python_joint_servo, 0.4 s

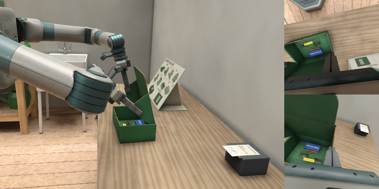R joints 74 33 -96 125 22 -84 88, 637 -86 149, 74 10 -67, 16 -99 3, 2. L joints 84 37 -88 111 -110 87 70, 625 163 178, 26 1 -97, 8 100 3, 2. Torso joints 749. Base. Camera 440 -1060 542, 20 93 -30, 98 -20 5
right.servo_j([1.292, 0.581, -1.676, 2.187, 0.382, -1.470, 1.538])
right.gripper.move(0.002)
left.servo_j([1.472, 0.653, -1.533, 1.944, -1.912, 1.517, 1.214])
left.gripper.move(0.002)
torso.move(0.749)
base.move(0.000, 0.000, 0.000)

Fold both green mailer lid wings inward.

right.servo_j([1.158, 0.494, -1.784, 2.194, -0.047, -1.680, 1.763])
right.gripper.move(0.000)
left.servo_j([1.396, 0.671, -1.603, 2.181, -2.293, 1.539, 1.604])
left.gripper.move(0.000)
torso.move(0.744)
